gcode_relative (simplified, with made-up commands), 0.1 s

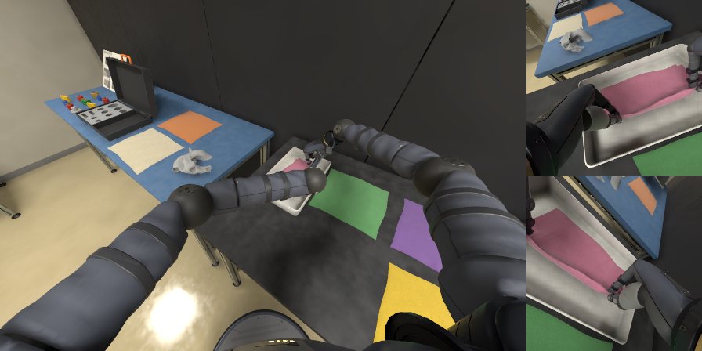R 684 -311 40, -2 -14 -99, 67 73 -12, 0, tips 12 40 125, 17 51 126, 6 45 63, -10 43 56, -22 41 51. L 548 -186 39, 20 -33 -92, -67 -74 12, 0, tips 15 -43 126, 16 -55 127, 6 -45 63, -11 -43 55, -22 -42 51. Base. Head -8 46. Camera 130 -11 579, 69 -10 -72, -14 -99 0

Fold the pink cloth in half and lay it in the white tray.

T1 G91 G1 X-2.0 Y-2.2 Z-2.4 A-0.2 B0.0 C0.0 S0.0
T2 G91 G1 X-1.9 Y-1.6 Z-2.1 A-0.2 B0.3 C0.0 S0.0
